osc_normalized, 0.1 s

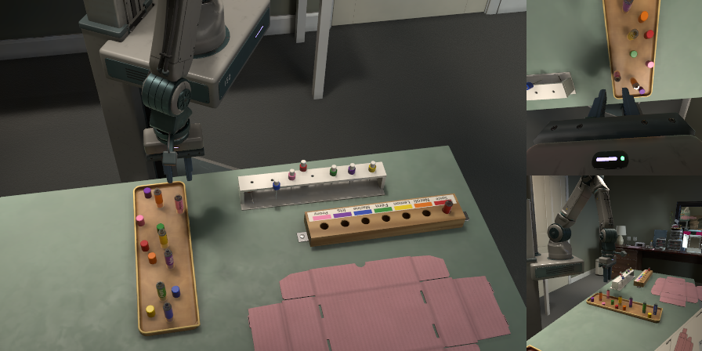R 193 -363 111, 0 0 -100, -86 -50 0, 28. Base. Camera 659 -1085 1091, -24 61 -76, 93 37 0

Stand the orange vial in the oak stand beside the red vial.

[-0.069, -0.024, -0.049, 0.000, 0.000, 0.000, 0.49, 0.000, 0.000, 0.000]
